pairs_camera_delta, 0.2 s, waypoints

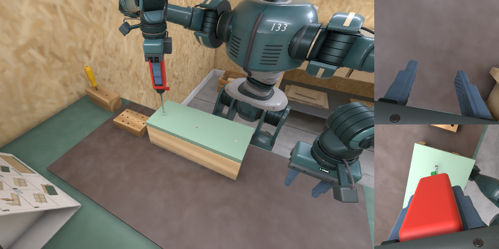R -88 -153 570, 0 71 70, 1 -70 71, 42. L 281 151 441, 2 72 70, -87 -33 36, 51. Base. Camera 1429, -2 -72 -70

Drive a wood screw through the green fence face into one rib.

R: position x=-1 y=+11 z=+10 rotation rx=+0.1 ry=+0.7 rz=+0.3 grip=-10 | L: position x=-1 y=+0 z=+0 rotation rx=+0.2 ry=-0.2 rz=+0.2 | base forward=+0 left=+0 turn_left=+0.0
